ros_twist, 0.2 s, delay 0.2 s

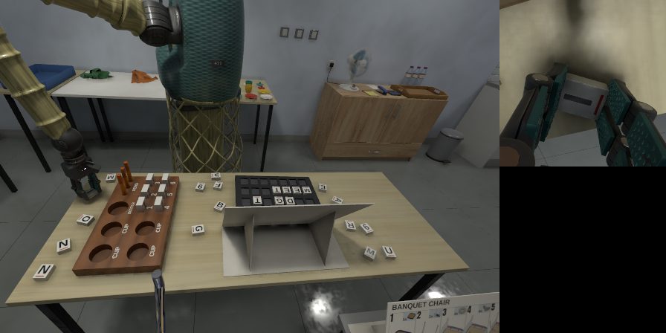R 349 -578 32, 0 0 -100, 65 -76 0, 41. Base. Camera 1205 -333 705, -71 38 -59, 41 91 9

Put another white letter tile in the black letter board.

twist: {linear: {x: 0.021, y: 0.068, z: 0.228}, angular: {x: 0.03, y: 0.02, z: -0.48}}
gripper: {position: 0.031}
cmd_vel: {linear: {x: 0.000, y: 0.000}, angular: {z: 0.00}}
